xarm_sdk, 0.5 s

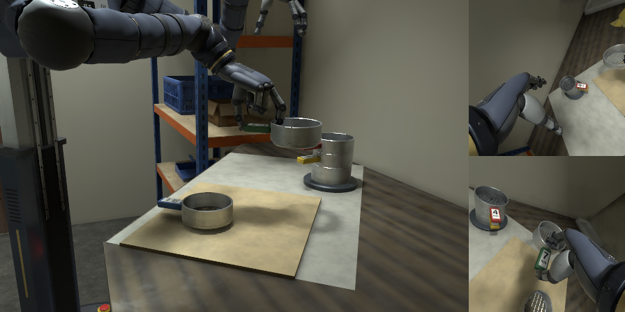R 531 -17 199, 11 7 -99, 99 7 12, 55, tips 15 12 124, 24 82 125, 6 81 126, -10 42 56, -22 42 51. L 504 262 397, 0 0 -100, -100 0 0, 96, tips 15 12 123, 21 -106 124, 4 -106 125, -13 -107 122, -28 -104 102. Camera 741 -796 348, -31 91 -26, 95 32 1
right.set_servo_cartesian([531.3, -17.3, 199.1, 173.3, -3.5, 94.7])
right.set_gripper_position(488)
right.move_thumb(14.9, 11.6, 124.5)
right.move_index(23.7, 81.9, 125.4)
right.move_middle(6.5, 81.3, 125.6)
right.move_ring(-10.4, 42.5, 55.8)
right.move_little(-21.9, 41.6, 50.9)
left.set_servo_cartesian([504.1, 262.0, 397.4, 180.0, 0.0, -90.0])
left.set_gripper_position(850)
left.move_thumb(15.1, 12.0, 123.1)
left.move_index(21.1, -105.7, 124.2)
left.move_middle(4.0, -106.2, 125.3)
left.move_ring(-12.5, -106.9, 121.5)
left.move_little(-28.2, -104.4, 102.2)

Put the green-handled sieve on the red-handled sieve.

right.set_servo_cartesian([574.0, 81.1, 213.8, 173.2, -3.1, 115.8])
right.set_gripper_position(353)
right.move_thumb(15.9, 36.2, 120.5)
right.move_index(23.1, 71.4, 124.4)
right.move_middle(5.8, 66.8, 122.5)
right.move_ring(-10.4, 42.4, 55.8)
right.move_little(-21.4, 41.3, 51.1)
left.set_servo_cartesian([504.2, 262.5, 397.0, 180.0, 0.0, -90.0])
